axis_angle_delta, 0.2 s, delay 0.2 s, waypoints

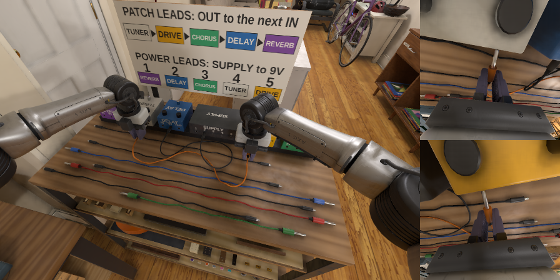R 630 -14 53, 1 0 -100, -1 -100 0, 12. L 630 372 54, 0 0 -100, 0 -100 0, 13. Base. Camera 237 19 517, 66 16 -73, 23 -97 0

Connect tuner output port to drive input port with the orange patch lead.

right position: 1.4 0.1 0.1; rotation: 0.43 -0.42 -0.80 0.1; gripper: 0.0
left position: 1.4 0.0 0.0; gripper: 0.0
base: 0.0 0.0 0.0
